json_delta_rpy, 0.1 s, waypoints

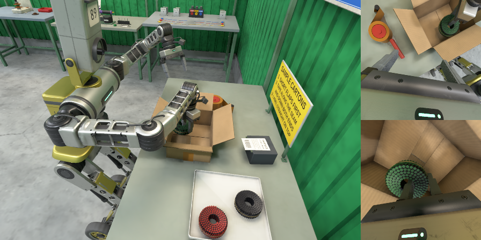R 445 55 109, 0 -1 -100, 74 -67 1, 34. L 356 299 273, 34 -28 -90, -65 -76 0, 110. Base. Camera 495 -676 753, -9 77 -63, 99 13 2

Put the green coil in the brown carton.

{"right": {"position": {"x": -0.9, "y": -0.2, "z": -55.4}, "rotation": {"roll": 0.2, "pitch": 0.1, "yaw": 0.0}, "grip": 0.00}, "left": {"position": {"x": -0.5, "y": -0.3, "z": 0.3}, "rotation": {"roll": -0.1, "pitch": -0.2, "yaw": 0.1}}, "base": {"forward": -0.1, "left": 0.0, "turn_left": 0.0}}
